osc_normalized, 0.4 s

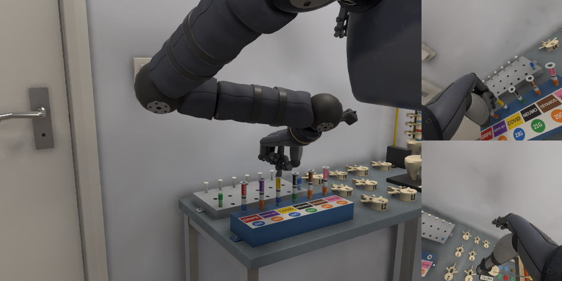R 527 -206 439, 0 0 -100, 100 0 0, 96, tips 15 -12 123, 21 106 124, 4 106 125, -13 107 122, -28 104 102. L 429 54 105, 25 3 -97, -95 -16 -25, 0, tips 21 -44 80, 17 -50 125, 6 -44 74, -10 -40 66, -22 -39 60. Camera -328 466 367, 93 -30 -21, -31 -95 -2

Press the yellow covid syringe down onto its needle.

[0.000, 0.000, 0.000, 0.000, 0.000, 0.000, -1.00, 0.000, 0.000, 0.000, 0.000, 0.000, 0.000, 0.000, 0.000, 0.000, 0.000, 0.000, 0.000, 0.000, 0.000, 0.000, 0.018, -0.013, 0.144, 0.000, 0.000, 0.000, 1.00, 0.000, 0.000, 0.000, 0.002, 0.004, -0.007, 0.000, 0.000, 0.000, 0.000, 0.000, 0.000, 0.000, 0.000, 0.000]
